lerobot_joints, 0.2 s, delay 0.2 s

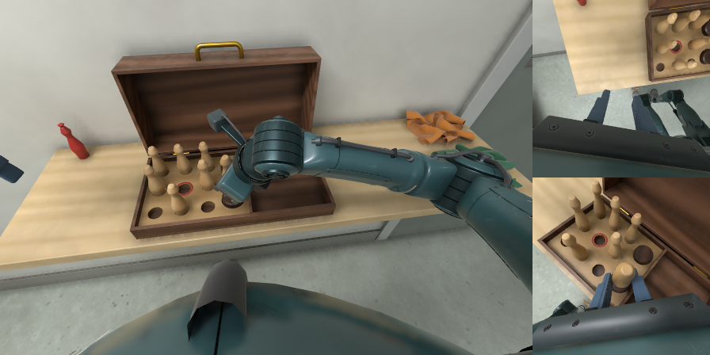R joints 61 25 -71 120 39 -82 28, 445 17 946, 51 36 -78, 77 -60 23, 31. L joints 68 72 -44 116 92 -106 21, 402 339 1061, 16 -7 -98, -35 -94 1, 40. Torso joints 388. Base. Head -8 48. Camera 107 -11 1314, 66 -9 -74, -14 -99 0
{"right_j1.pos": 60.6, "right_j2.pos": 25.5, "right_j3.pos": -71.3, "right_j4.pos": 120.1, "right_j5.pos": 38.9, "right_j6.pos": -82.0, "right_j7.pos": 27.9, "right_grip.pos": 28, "left_j1.pos": 68.1, "left_j2.pos": 72.3, "left_j3.pos": -44.1, "left_j4.pos": 116.2, "left_j5.pos": 91.7, "left_j6.pos": -105.8, "left_j7.pos": 20.6, "left_grip.pos": 36, "t1.pos": 388.2, "forward.pos": 0.0, "left.pos": 0.0, "turn_left.pos": 0.0, "pan.pos": -8.0, "tilt.pos": 47.9}

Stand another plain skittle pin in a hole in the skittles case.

{"right_j1.pos": 60.3, "right_j2.pos": 15.6, "right_j3.pos": -74.7, "right_j4.pos": 115.8, "right_j5.pos": 33.6, "right_j6.pos": -85.1, "right_j7.pos": 32.0, "right_grip.pos": 23, "left_j1.pos": 68.1, "left_j2.pos": 72.2, "left_j3.pos": -44.1, "left_j4.pos": 116.2, "left_j5.pos": 91.7, "left_j6.pos": -105.8, "left_j7.pos": 20.7, "left_grip.pos": 36, "t1.pos": 388.2, "forward.pos": -0.1, "left.pos": 0.1, "turn_left.pos": 0.0, "pan.pos": -8.1, "tilt.pos": 47.9}
